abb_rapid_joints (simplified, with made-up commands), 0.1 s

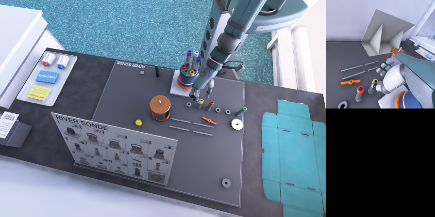R joints 54 29 130 -22 35, 383 -383 119, 38 7 -92, 17 -99 0, 32, tips 16 24 124, 24 71 125, 6 70 125. Torso joints 612. Base. Camera 621 -610 732, -35 7 -93, 25 97 -2
MoveAbsJ [53.5,29.0,130.3,-21.6,34.5], v10, fine, tool0;
g_MoveTo 31.8;
Set_thumb [15.6,23.6,124.3];
Set_index [24.2,70.7,125.4];
Set_middle [6.1,70.3,124.9];
Set_torso [611.9];
Set_base [0.0,0.0,0.0];

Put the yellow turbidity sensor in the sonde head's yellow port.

MoveAbsJ [53.6,30.5,130.2,-23.0,34.5], v60, fine, tool0;
g_MoveTo 31.7;
Set_thumb [15.6,23.4,124.5];
Set_index [24.5,69.9,125.6];
